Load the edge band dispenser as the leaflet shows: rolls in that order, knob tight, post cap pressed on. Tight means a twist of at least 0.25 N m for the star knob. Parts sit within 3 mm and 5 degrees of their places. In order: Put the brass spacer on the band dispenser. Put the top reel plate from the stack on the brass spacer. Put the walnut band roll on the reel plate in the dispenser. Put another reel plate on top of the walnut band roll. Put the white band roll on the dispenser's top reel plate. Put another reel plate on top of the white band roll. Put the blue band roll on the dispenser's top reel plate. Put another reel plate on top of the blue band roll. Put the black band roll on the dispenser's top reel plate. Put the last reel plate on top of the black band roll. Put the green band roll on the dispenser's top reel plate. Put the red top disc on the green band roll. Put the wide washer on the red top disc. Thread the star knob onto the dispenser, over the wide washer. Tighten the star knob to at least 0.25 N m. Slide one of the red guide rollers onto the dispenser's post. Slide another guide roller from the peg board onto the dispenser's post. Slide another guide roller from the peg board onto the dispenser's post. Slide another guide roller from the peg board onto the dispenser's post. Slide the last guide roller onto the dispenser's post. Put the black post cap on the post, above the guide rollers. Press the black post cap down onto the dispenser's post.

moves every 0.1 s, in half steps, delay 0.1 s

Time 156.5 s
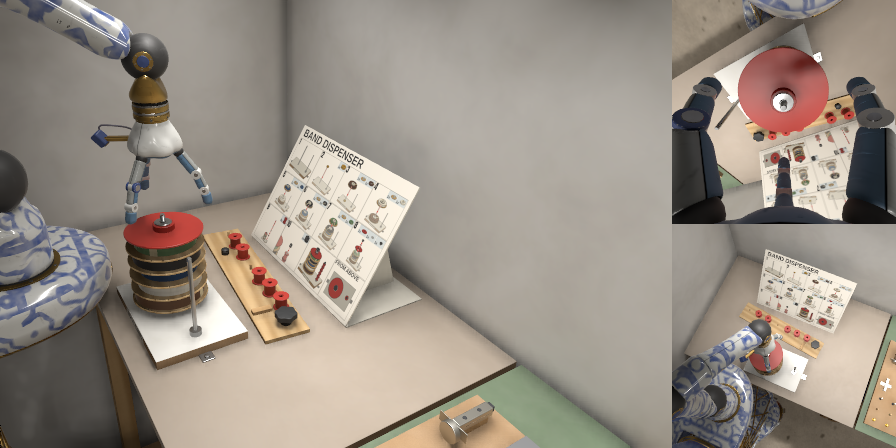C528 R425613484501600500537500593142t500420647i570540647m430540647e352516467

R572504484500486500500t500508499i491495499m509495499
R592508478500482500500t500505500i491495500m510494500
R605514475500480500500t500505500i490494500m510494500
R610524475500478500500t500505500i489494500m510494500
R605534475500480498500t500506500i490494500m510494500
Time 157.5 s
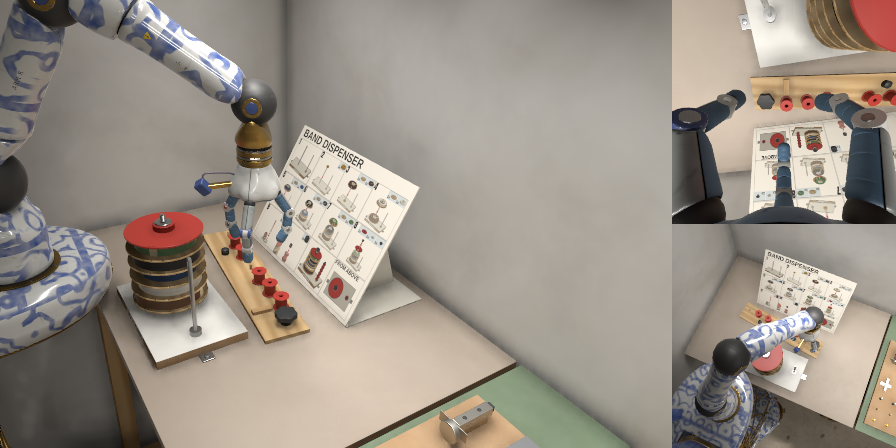C528 R470629474499600500507500600082t500445647i539523647m460523647e399527471

R550592484500490498500t500509500i496497500m504498500
R538576489501492496500t500512500i496498500m504498500
R527554492499494496500t500501500i498499500
R516530496499496498500t500503499i493496498m508496498
R506512500t500503500i499500500m501500500
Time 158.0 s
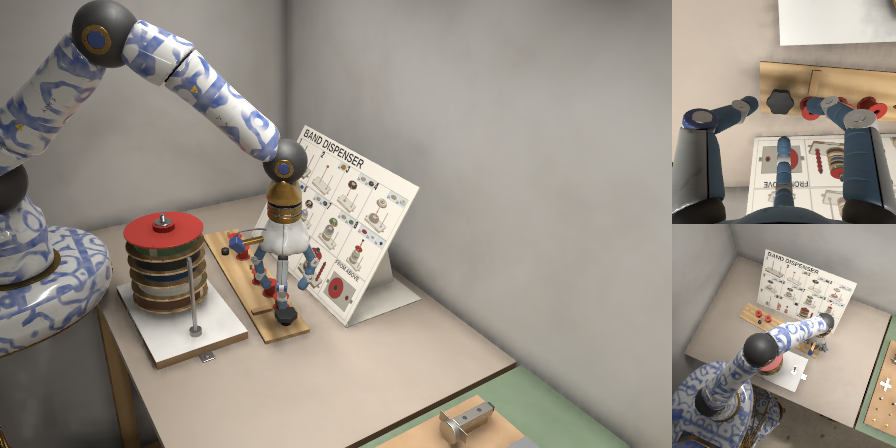C528 R482651470499600500497500600061t500459647i532518647m468518647e417540468

Rm499500500
R500500500t500505500
Rt500502500i498499500m501499500
R500504498500504500500t500504500i499499500m501499500
R499512498500510500500t500503499i495497499m504498499
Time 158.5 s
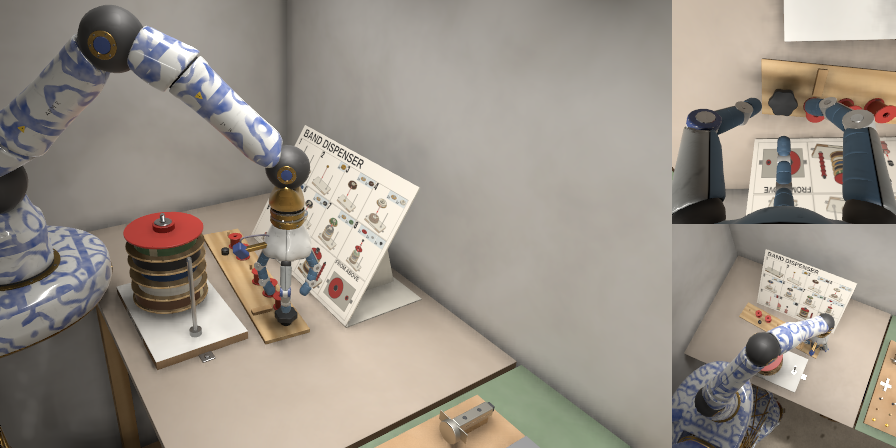C528 R483653469500600500497500600055t500463647i530518647m470517646e418541468

R500526498500512500500t500502500i500499500m501500500
R500538500500510500500t500501500
R500538500500506498500t500504501i497498501m503498501
R500530500i496498500
R500518500t500505500m504498500
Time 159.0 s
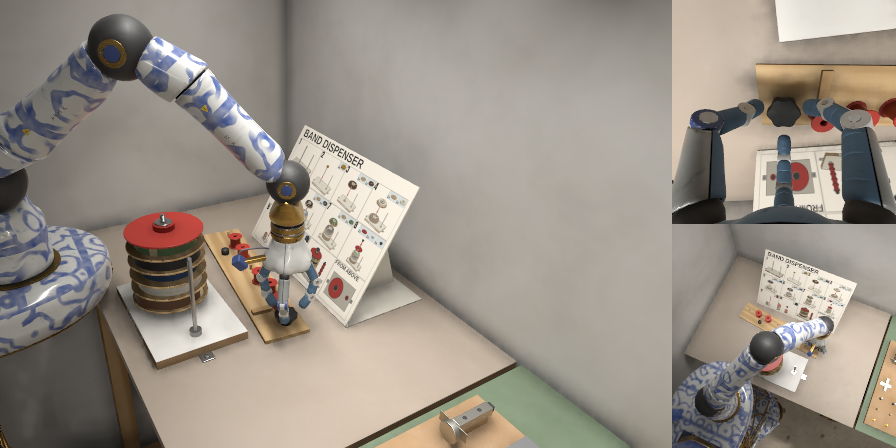C528 R483660469500600500505500600050t500466647i529516647m472516646e421544468

Rt500506500i495498500m505497500
Rt500506500i495498500m505497500
Rt500501500i499500500
Rt500503499i497498499m503498499
Rt500506498i493495497m507496497
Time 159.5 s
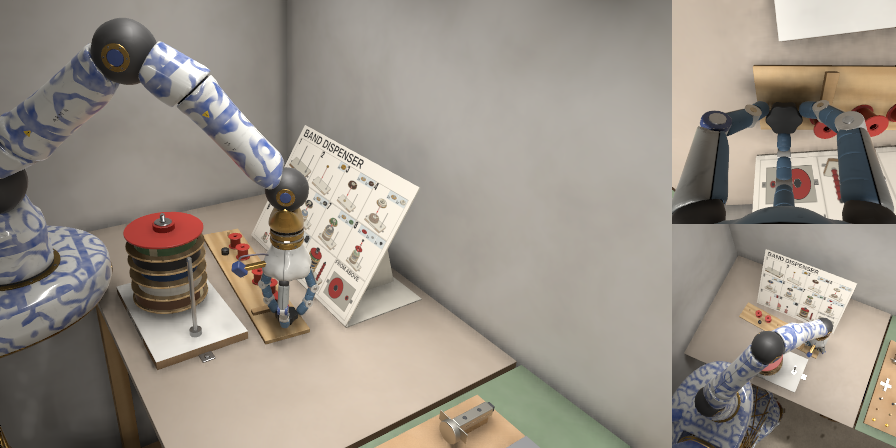C528 R483663469500600500505500600040t500471648i525515647m477514647e422545468

Rt500510496i489493495m510494495
Rt500508497i491494496m508496496
Rm507496497
Ri492494497
hold
R500492500
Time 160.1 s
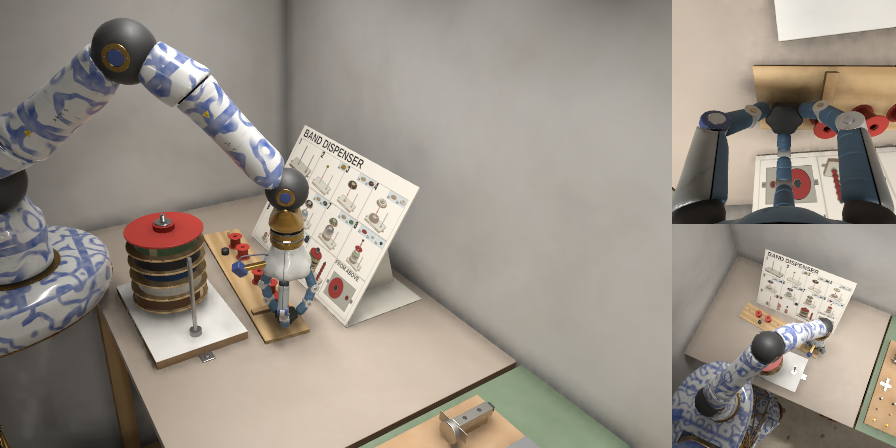C528 R483663469500600500505500600038t500473647i524514647m478513646e422545468

R500476500
R496460501500498500500
R489448501500494502500
R478438505500484502500
R460432510500470500500
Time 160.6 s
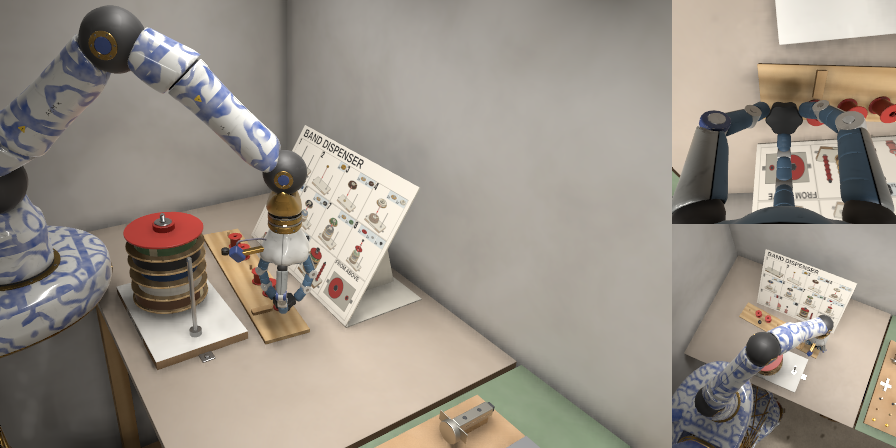C528 R482653469500600500502500600038t500473647i524514647m478513646e418541468

R445426515502458500500t500508497i491492496m509495497
R433424520501452502500t500509496i489492495m510495496
R430424521500450502500t500510497i489491495m510494496
R432426522500452502500
R434428522501454502500
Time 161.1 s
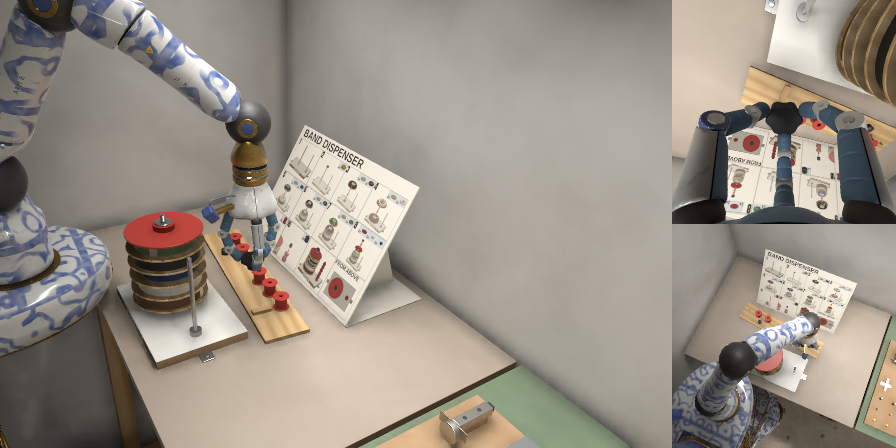C528 R466633474501600500462500592038t500473647i524514646m478513646e399527467

R434428522501454502500
R432432522500454502500
R429436521500452502500
R424440524501450502500
R419444527501446502500
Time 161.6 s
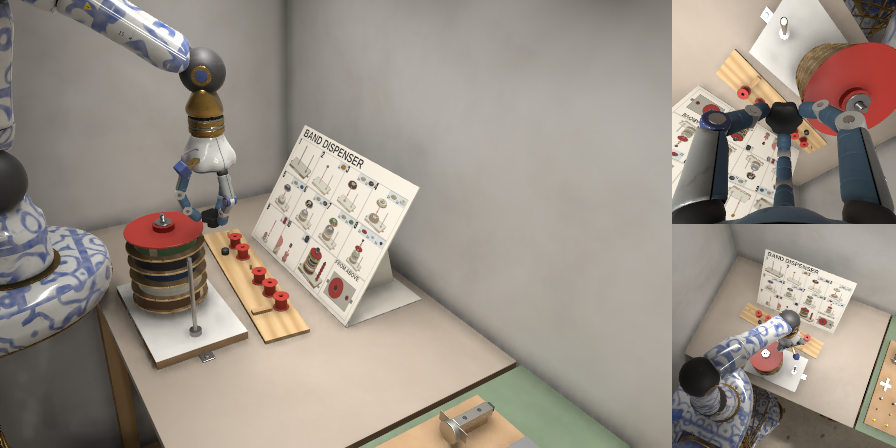C528 R447615480501600500426501567038t500473647i524514646m478513646e376518468

R419448527500446502500
R423454526501452502500
R437464521501460504500
R455476515501470504500
R475486510500482502500
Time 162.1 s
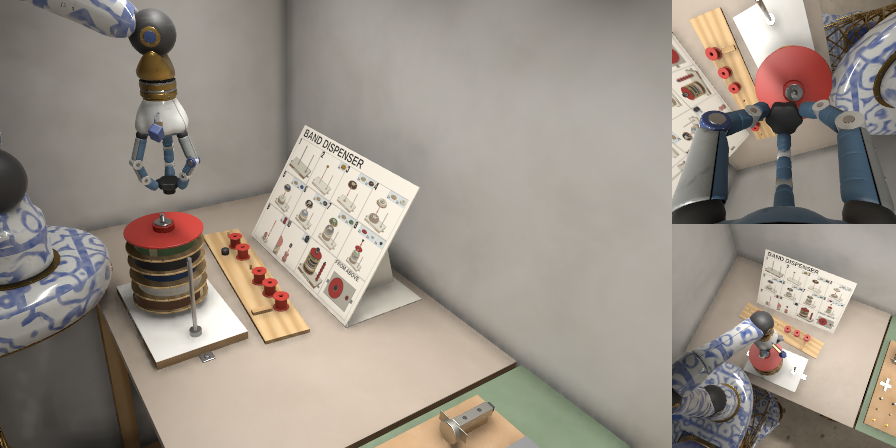C528 R427603486501600500405501531038t500473647i524514646m478513646e351516471

R489494503
hold
R502500500501500502500
hold
hold
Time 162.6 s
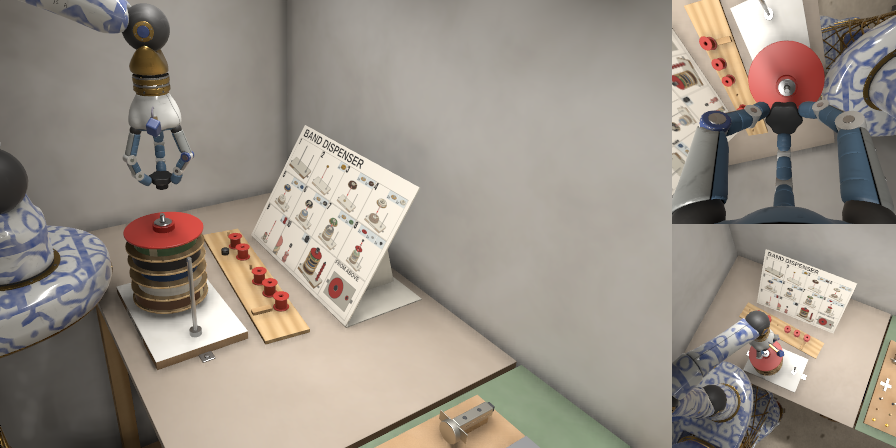C528 R425602487500600500403500525038t500473647i524514646m478513646e348516471

R499512498500494500500t500515493i482488491m516491492
R498526493500488498500t500522489i474483485m524486486
R498536491499486498500t500523489m525486486
R496538491498486500500t500522490i474482484
R498538493498488500500m522487487
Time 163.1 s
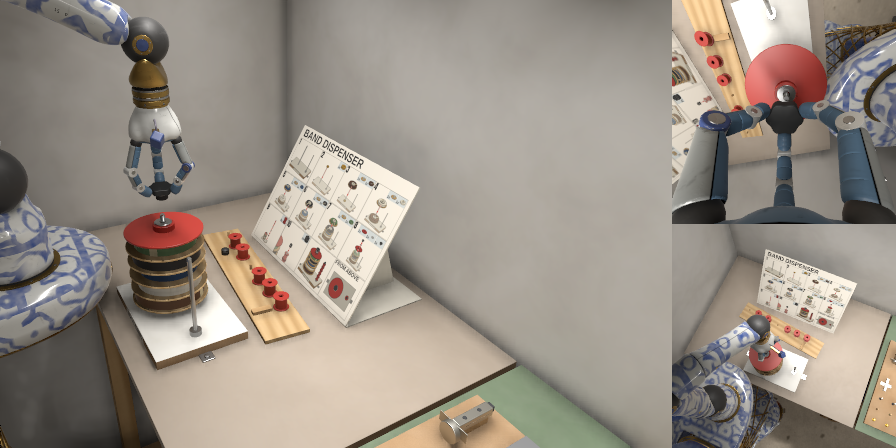C528 R425608485500600500401500517036t500474646i524515646m480512645e349516470

R498534493500490498500i473481484m522487488
R497526495500494498500t500519492i476482486m519488490
R498518500t500521490i474481484m522487488
R500516500t500516494i481484490m515491493
R500516500i480484489
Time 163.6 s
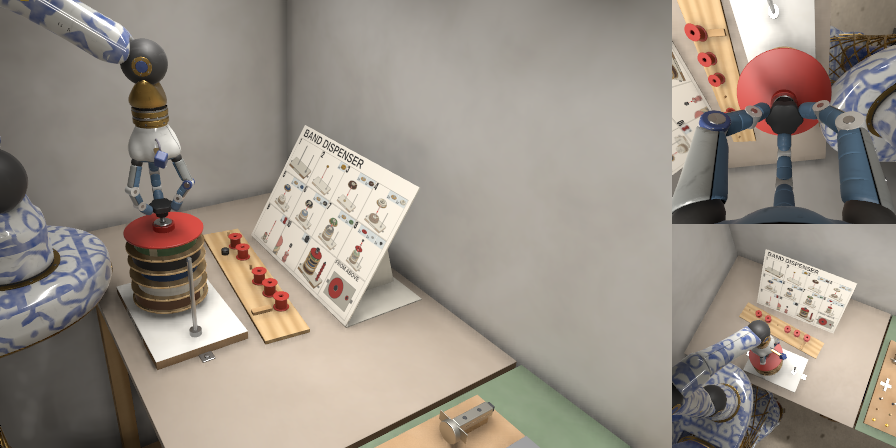C528 R424615484501600500401501511036t500474646i523514646m480512645e352516470

Rt500515494i481485490m514491494
Rt501518493i479483488m518489491
Rt501520491i477482486m521488489
Rt501522490i474480484m523486487
R500502498500504500500
R500502498500524500500i475480485m523487487
R501502496500548500500
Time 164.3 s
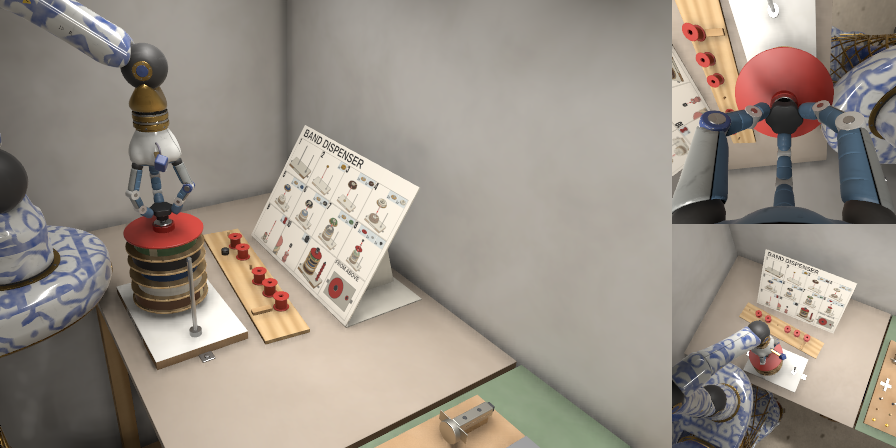C528 R424617484501600499401501512036t500474646i523514646m480512646e353516470

R501502496500576502500
R500502498500598502500
R500502498500608500500
R500502498500612500500
R499502498500612500500
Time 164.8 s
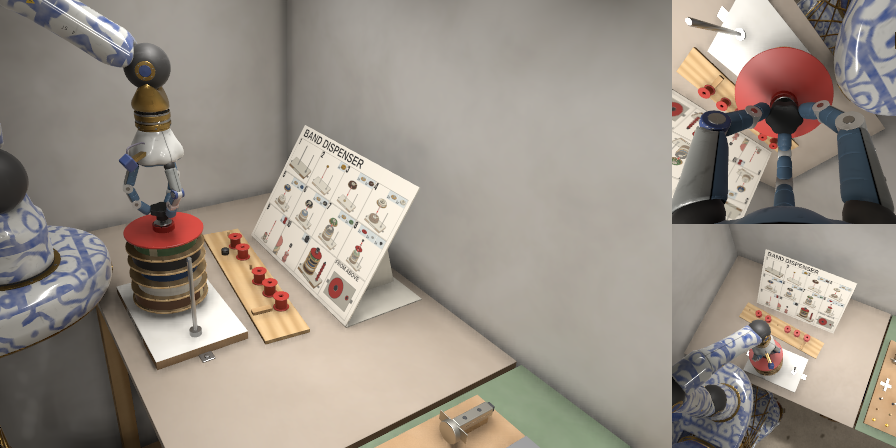C528 R425617484501600499434501575036t500474646i523514646m480513645e353516471

R499502498500612502500t501522490m522487488
R499502498500612502500
R498502500500612500500
R498502500500610500500
R498502500500610500500t501522490i475479484m521487488e499502510
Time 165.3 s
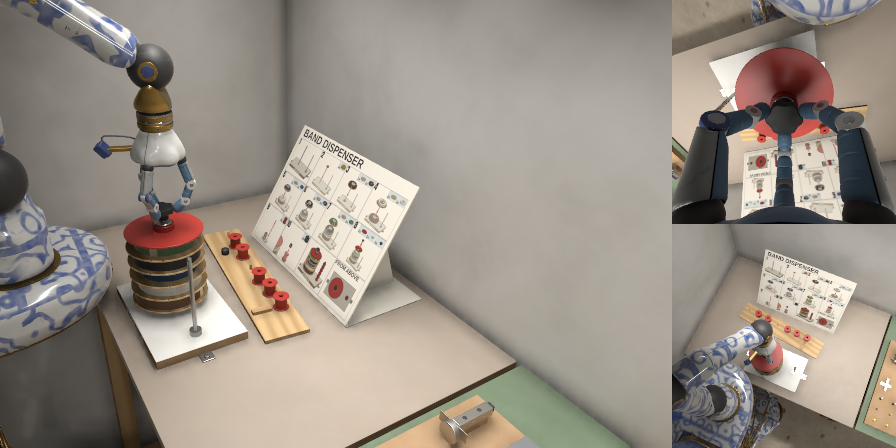C528 R425617484499600499530501595036t500473646i523514646m480512645e354516472

R498502501500612500500
R498502501500612500500
R498502501500612500500
R497502503500612500500
R497502503500612500500
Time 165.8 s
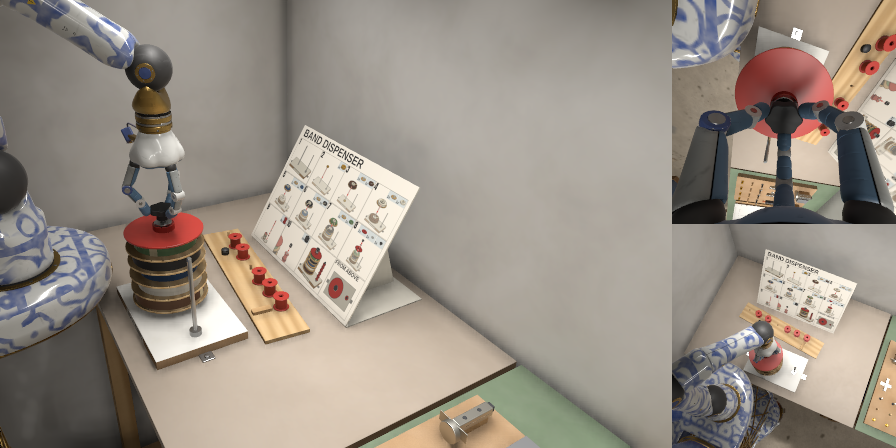C528 R425617483499600501597501523036t500473646i523514646m480512645e354516473

R499502504500610500500
R499504504500610500500
R499504504500612500500t501522490i476479484m521488489
R501502504500612502500e498502516
R501502504498612501500
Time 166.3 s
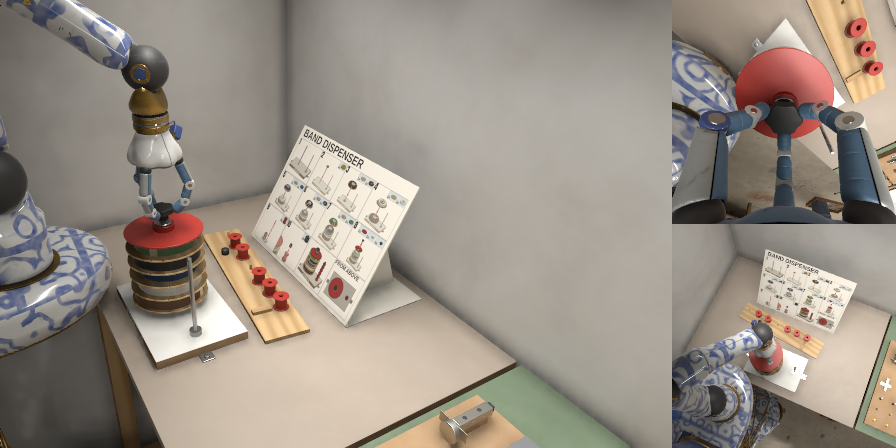C528 R424617483500600502570501429036t500473646i523514646m480512645e352516475

R503504505498612500500
R503504505500610498500t501522490i477479485m520488489
R503502503500612500500
R503502503498612500500
R503504503498612500500e498502524
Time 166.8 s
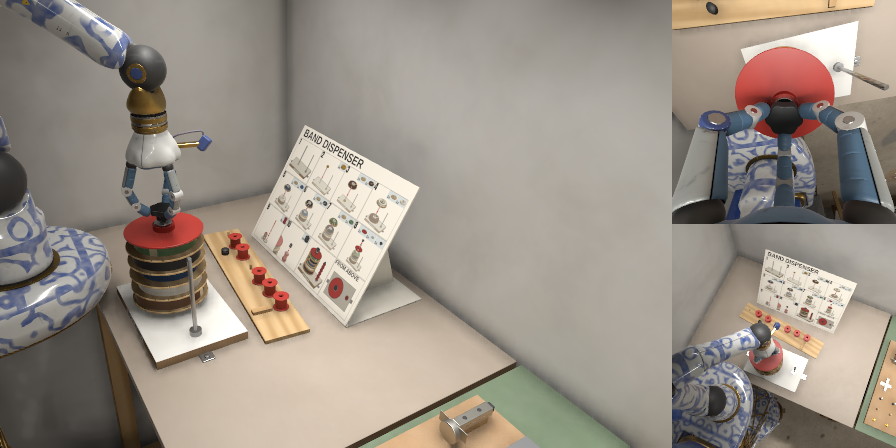C528 R424617484501600501475502403036t500473646i523514646m480512646e351517479

R504504501500608500500
R504504501500588500500
R504502499500564500500
R504502499500536500500
hold
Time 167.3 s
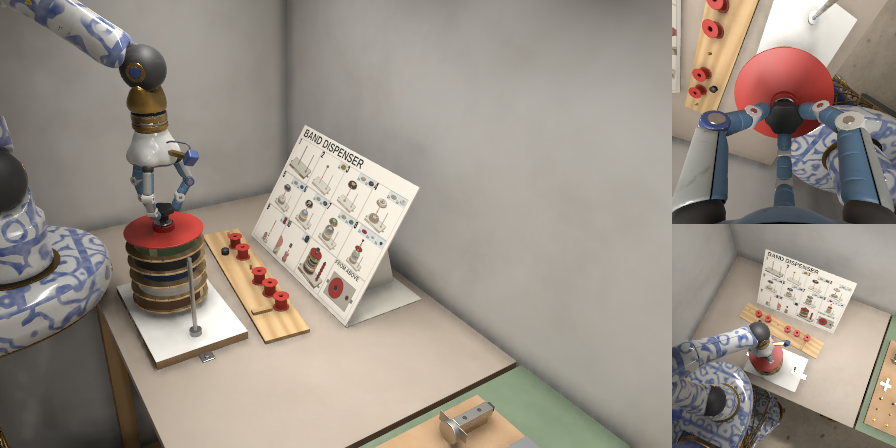C528 R424617484501600500411501455036t500473646i523514646m480512646e350518485

hold
Rt501517493i482483490m515491493
Rt500506498i494494497m505497498
Rt500499500i501500500m499500500
R502504499t500499500i501500500m499500500
Rt500498500i501500500m499500500
Rt500498500i501500500m499501500
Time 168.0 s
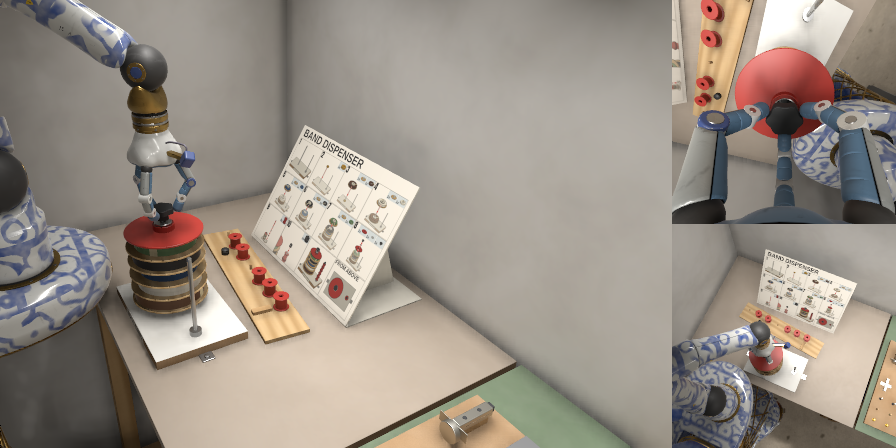C528 R424617484501600500408501460040t500472646i525516646m477514646e350518485

Rt500494500i505502500m495503500
Rt500494500i506502500m493504500
Rt500496500i504502500m494503500
Rm497501500
hold
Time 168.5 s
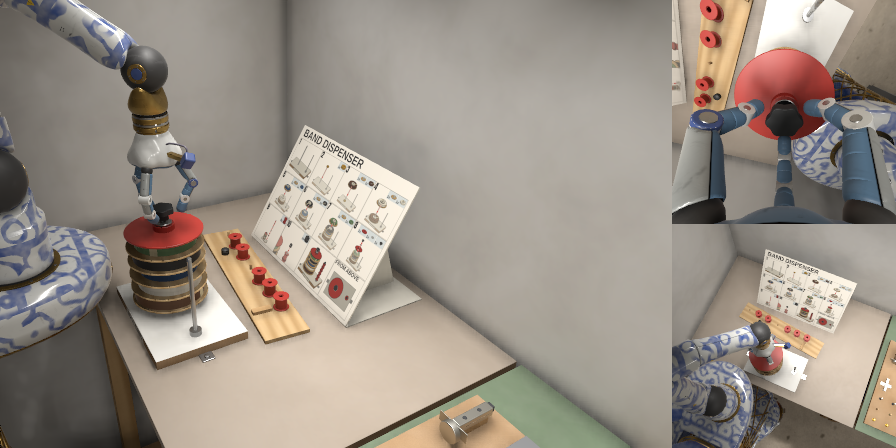C528 R424617484501600500408501460052t500465646i530517646m471517646e351518485

R500496500500500502500
R502494500
R502494499500500502500i500499500
R500496500500496502500
R500496500500478500500
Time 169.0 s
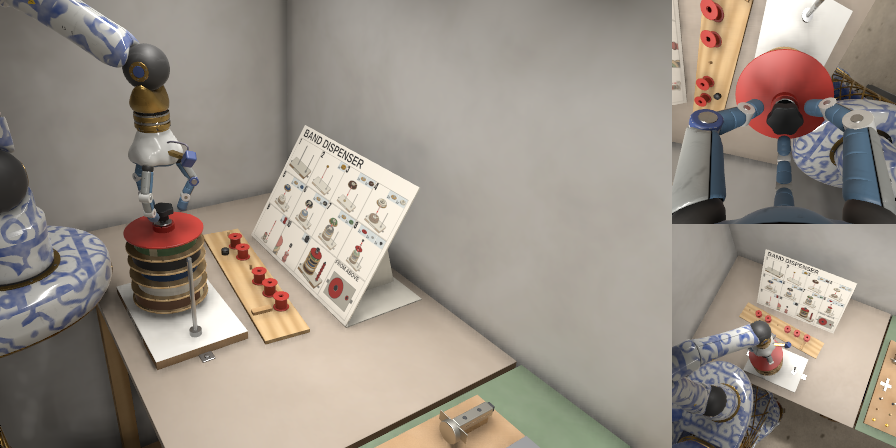C528 R425616484500600500408500460053t500465646i530518646m470517646e351518485

R500498500500454500500
R500500498500426500500
R500500500502404500500
R500500500502394500500
R500500500500392500500
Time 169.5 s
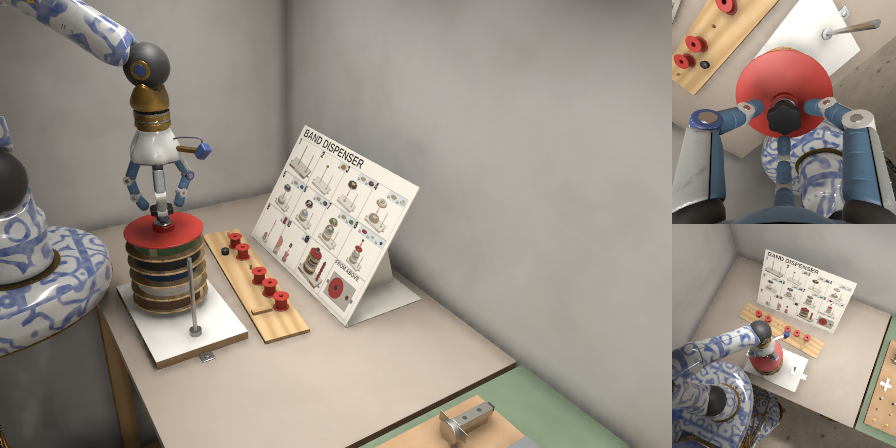C528 R425616484500600500441500419053t500465646i530517646m470517646e351517481

R500500500500394500500
R500500500500394500500e500500492
R500500500500392500500
R500498500502392500500
R500500500501392502500
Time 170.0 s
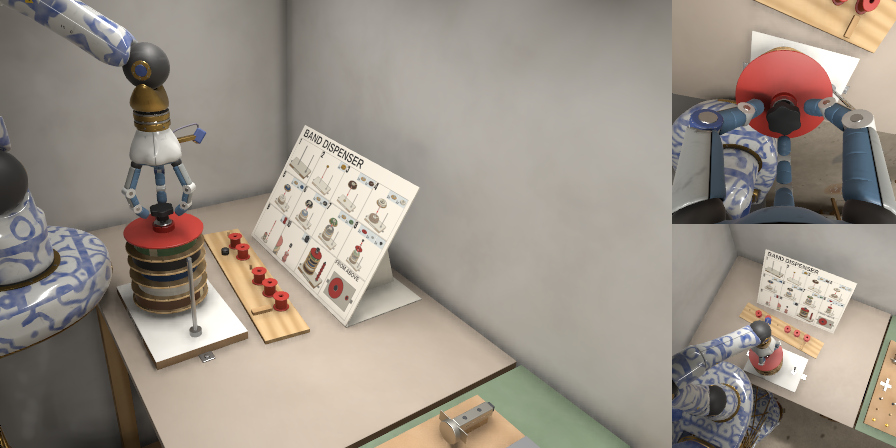C528 R425616484500600500536500407053t500465646i530517646m470517646e352517477

R500500498500394500500
R500500500500394500500
R500498500500392500500
R500500500500392500500
R500500500500394500500
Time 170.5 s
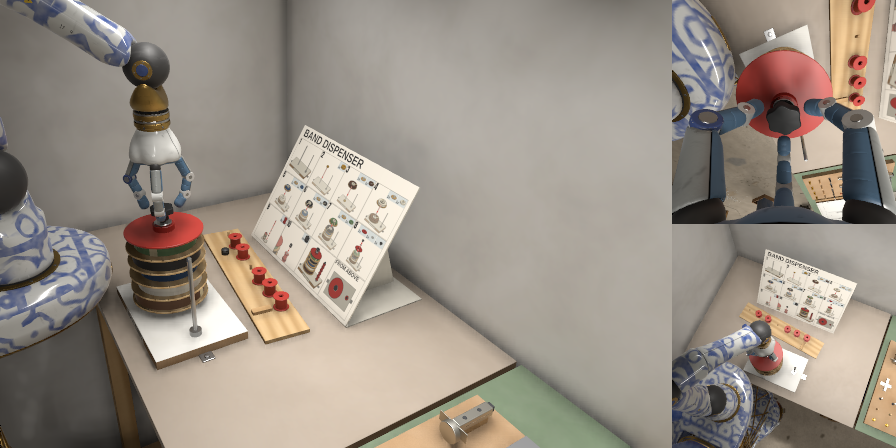C528 R425616484500600500598500481053t500465646i530517646m470517646e352516474

R500500500500394500500e502500499
R500500500500392500500
R500500500500392502500
R500500500500392502500
R500500500502394500500
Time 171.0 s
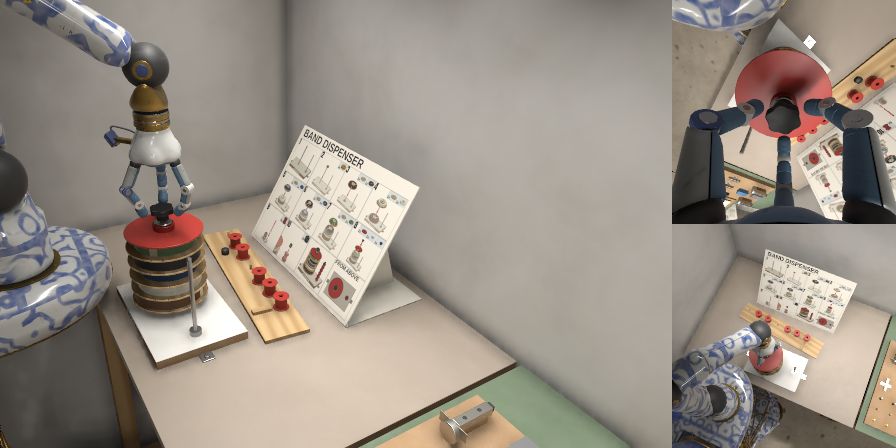C528 R424616484500600500568500573053t500465646i530517646m470517646e352516473

R500500500502394500500
R500498500500392500500
R502498500500392500500
R500500500500392500500
R500500500500396500500t500502500i498499500m502499500
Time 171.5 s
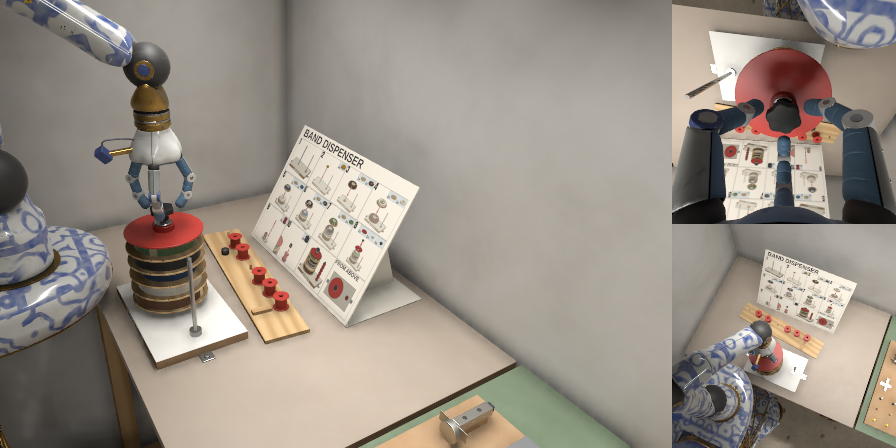C528 R425616484500600500475500597053t500465646i530517646m470517646e353516471

R500500500500416500500i497499500m503498500
R500500500500440500500t500508498i490495497m510494497
R500500500500468500500t500504500i497499500m503498500
R500500500t500504501i497498501m503498501
R500502500t500499501i503501501m497502501
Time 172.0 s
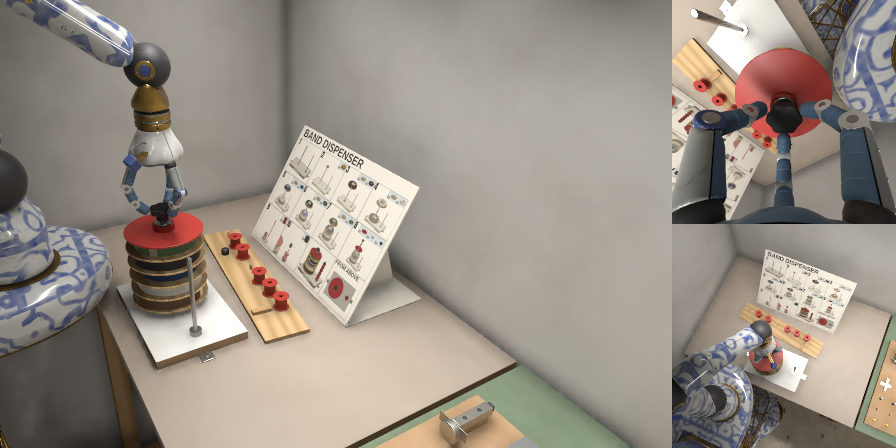C528 R425616484500600500420500560041t500471645i525515645m476514645e354516469

R500504500500500498500t500506498i492495497m508495497
Rt500514494i482489491m519490491
Rt500522491i472484486m527484486
R500500500i474485487m525486487
hold
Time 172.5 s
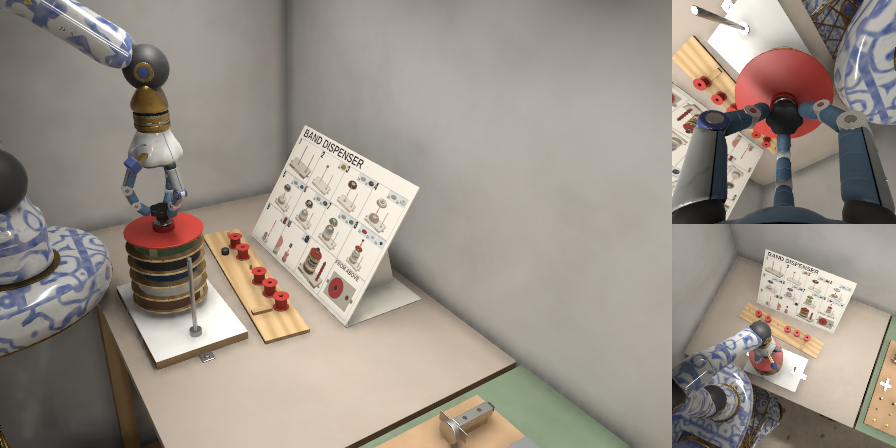C528 R425617484501600500420501559037t500474645i524513645m478512645e353516469

Ri474485486m525488487
hold
R500500500500504500500t500518492
R500500500500524500500e500500508
R500500500500548500500
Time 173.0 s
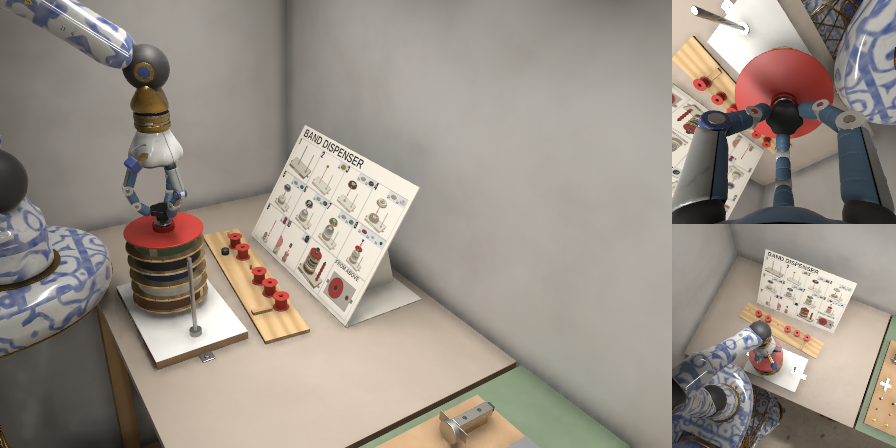C528 R425617484500600500420500560036t500475645i524513645m477512645e353516469

R500500500500576500500
R500500500500600500500
R500500500500610500500
R498500500500612500500
R500500500500610500500
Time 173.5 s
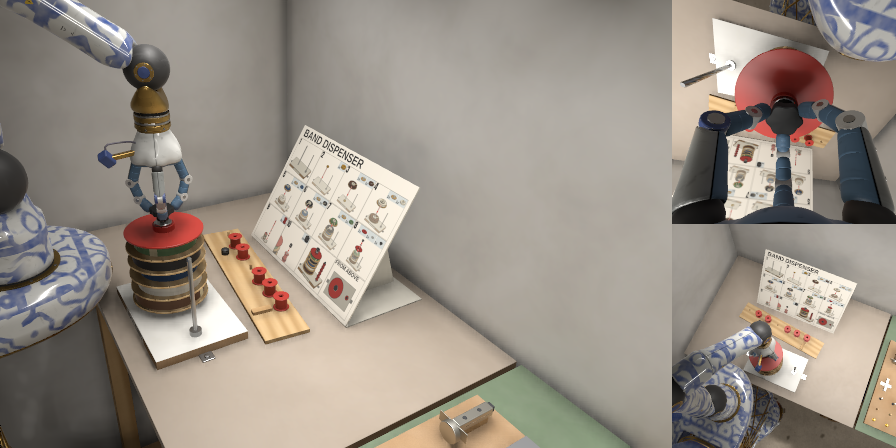C528 R425617484500600500482500598036t500474645i524513645m477512645e353516471

R500500500500612500500
R500500502500612500500
R500500502500610500500i474487487m526489487
R500500502500610500500
R500500502500612500500e499502512
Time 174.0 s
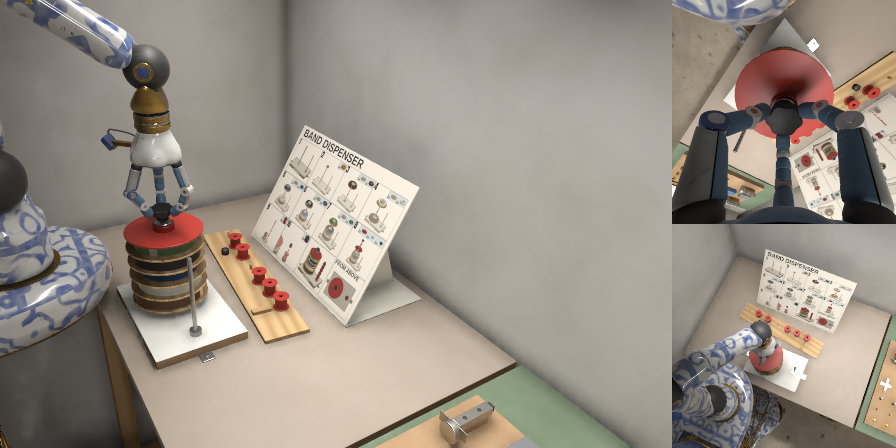C528 R425617484500600500575500566036t500474645i523513645m477512645e353516472

R500500500500612500500
R502500500500612500500i478485487
R500500500500612500500
R500500500500610500500
R500500500500610500500
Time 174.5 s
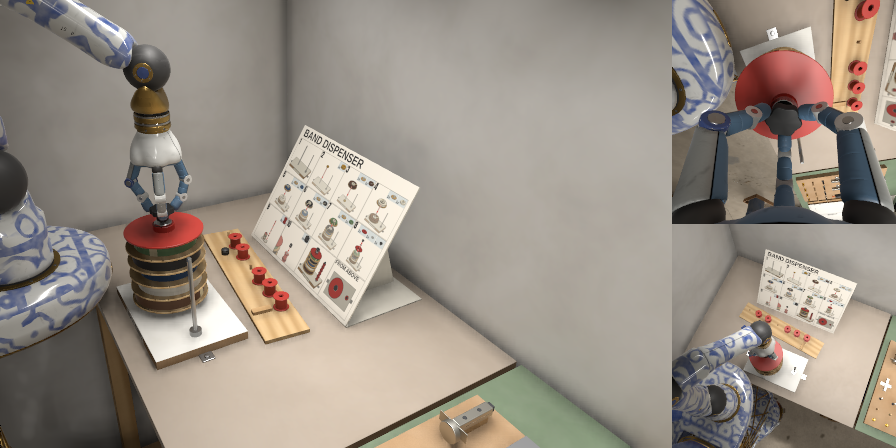C528 R425617484500600500591500458035t500474645i521514645m479514645e353516475

R500500500498612500500m524486487
R500500500498612500500
R500500500500610500500e497502518
R500500500500610500500
R500500500498612500500
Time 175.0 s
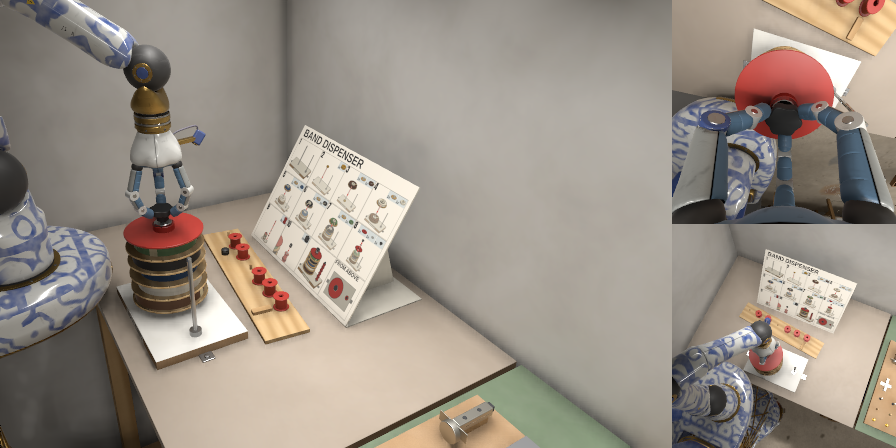C528 R425617484500600500520500402035t500475645i522513645m479513645e353517477

R500500500498612500500
R500500502500612500500
R500500502500610500500i478485487m524485487
R500500502498606500500
R500500502498588500500
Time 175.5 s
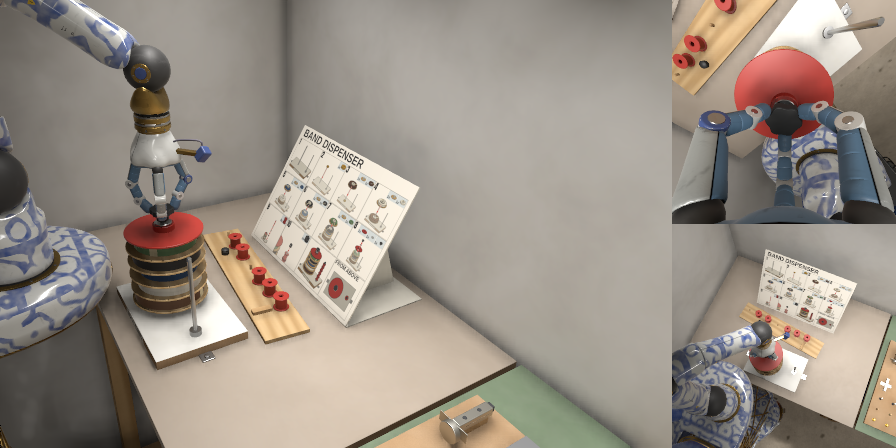C528 R425617484500600501426500433035t500475645i522513645m479513645e352517481

R502500500500564500500e499504518
R502500500500534500500
R502500500500512500500
hold
Ri477485487m523484486
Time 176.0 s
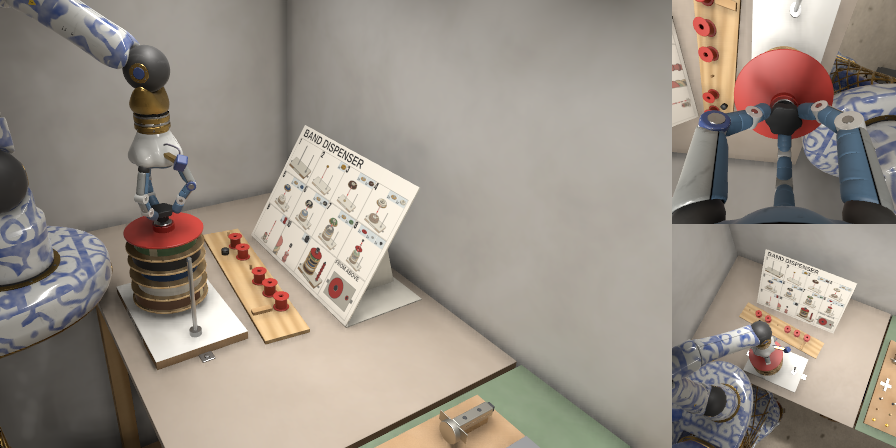C528 R424617484500600500403500478035t500475645i522513645m479513645e352518484

Rt500514494i482488491m518488490
Rt500505499i494496498m506496498
R501498502t500499500i501500500m500501500
R500496502t500499500i501500500m499501500
R500496500500494500500t500498500i501500500m499501500
R500496500500476500500t500498500i501500500m498501500
R500498500500454500500t500495500i504502500m495502500
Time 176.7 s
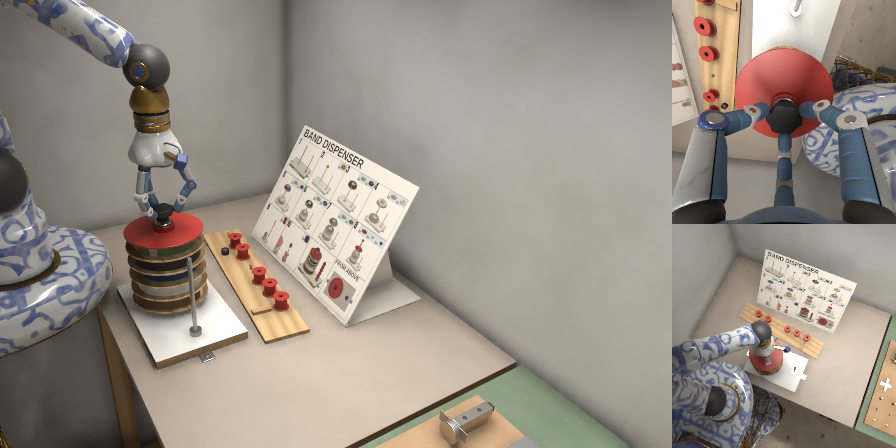C528 R424617484500600500403500476039t500472646i524514646m477514646e351518485

R500500500500426500500t500495500i505503500m495502500
R500500500500404500500t500496500m495502500
R500500498500394500500t500497501m497501501
R500500500500394500500
R500500500502392500500
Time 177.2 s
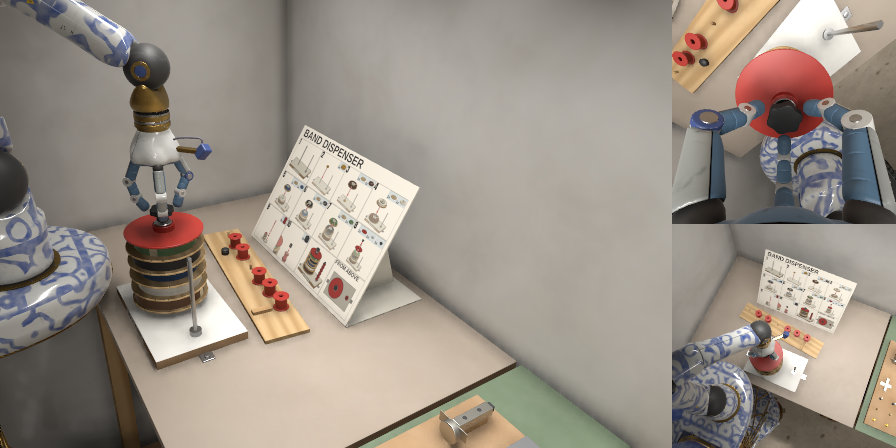C528 R425616484500600500442500418051t500467646i529517646m471517646e352517480

R500498500502392500500
R500498500500392500500
R500500500500394500500
R500500500500394500500
R502500499502392500500e503498497
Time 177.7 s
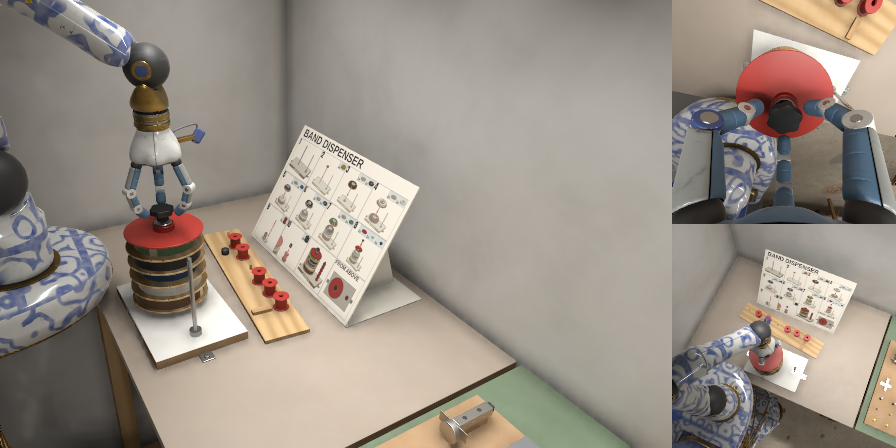C528 R424616484500600500538500408052t500466647i529517646m470517647e352517476

R500500500500392500500
R500500500500394500500
R500500500500392500500
R500500500500392500500
R500500500500392502500
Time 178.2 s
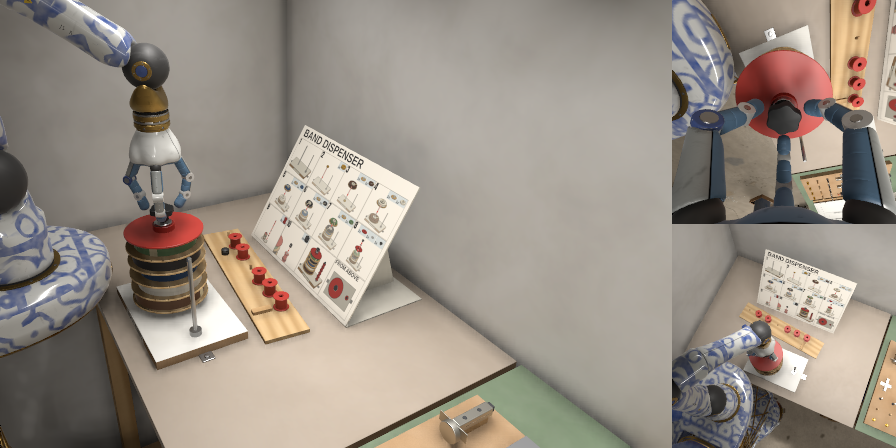C528 R425616484500600500599500483052t500466647i529517646m470517647e352516474

R500498500500394502500
R502500500502394500500
R500500500502392500500
R500500500500392500500
R500500500500392500500
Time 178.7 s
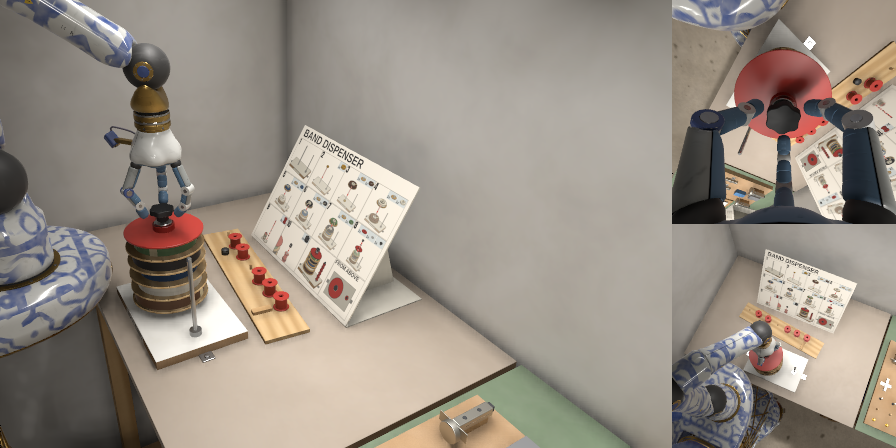C528 R425616484500600501567500574052t500466647i529517646m470517647e353516472

R500500500500392500500
R500498500500394500500
R500498500500394500500e498500501
R500500500500396500500t500503500i499499501m503499500
R500500500500414500500t500504499i497498500m504498499
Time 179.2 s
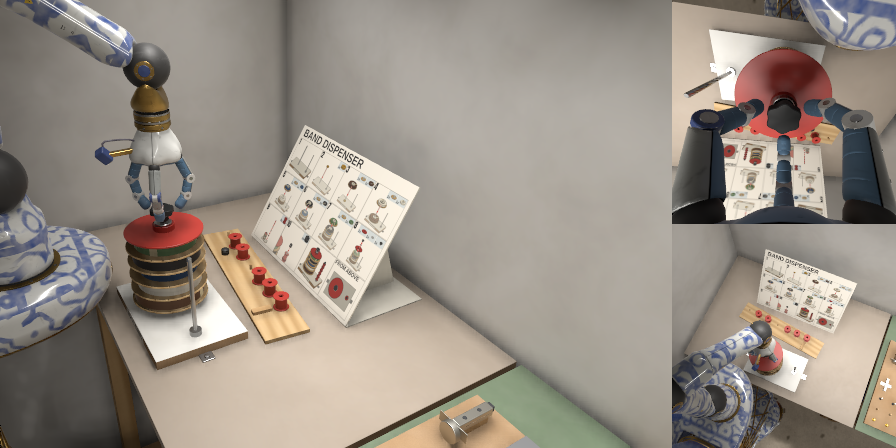C528 R425616484500600500473500596052t500466647i529517646m470517647e353516471

R500500500500438500500t500509497i490494497m511494496
R500500498500468500500t500504500i497498500m504498500
R500502500500490500500t500503501i497498501m503498501
R500502500t500498501i501500501m499501501
R500502500t500506497i490494496m510494496
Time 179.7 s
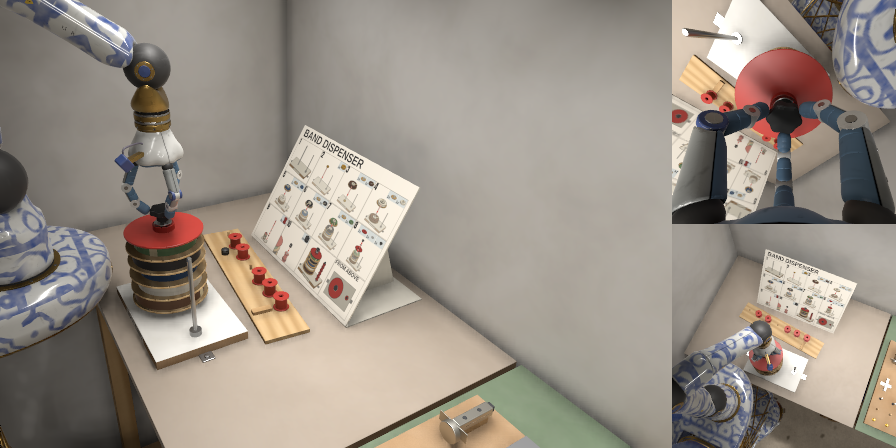C528 R425617484500600500431500573040t500472646i525514646m476514646e354516470

R500502500t500515494i480489490m519489490
R500502500500504500500t500519491i475486486m524486486
R500500500500522500500
R500500500500546500500t500516493m522487488
R500500500500574500500
